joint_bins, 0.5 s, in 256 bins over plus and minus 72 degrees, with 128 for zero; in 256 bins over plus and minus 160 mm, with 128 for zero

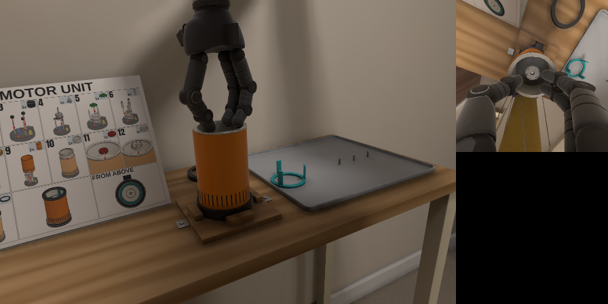R joints 98 25 -114 127 -70 -6 -80, 543 -51 191, -1 -1 -100, -1 -100 1, 35, tips 0 -30 176, 15 28 178, -15 27 177. Torso joints 902. Base. Camera 163 308 307, 68 -66 -32, -71 -70 -7

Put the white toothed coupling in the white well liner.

130 128 129 129 127 130 129 65 128 130 127 128 128 128 128 124 128 128 128 128 128
